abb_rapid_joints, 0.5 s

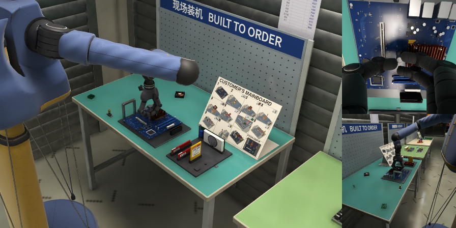R joints 72 55 -98 120 -75 -20 160, 572 -288 59, 1 2 -100, 99 -12 1, 1, tips 0 -14 159, 15 13 161, -15 6 158. Torso joints 844. Base. Camera -778 -1670 1309, 62 56 -54, 67 -74 1
MoveAbsJ [72.5,54.7,-97.6,119.6,-74.6,-19.8,159.6], vmax, fine, tool0;
g_MoveTo 1.3;
Set_thumb [0.0,-14.2,159.0];
Set_index [15.2,12.7,161.5];
Set_middle [-15.2,6.5,158.2];
Set_torso [843.8];
Set_base [0.0,0.0,0.0];

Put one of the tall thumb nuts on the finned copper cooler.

MoveAbsJ [72.4,54.5,-97.3,119.4,-75.1,-19.4,161.7], vmax, fine, tool0;
g_MoveTo 0.0;
Set_thumb [0.0,-10.2,156.5];
Set_index [15.2,6.0,157.6];
Set_middle [-15.2,6.7,158.1];
Set_base [-0.2,0.0,0.0];
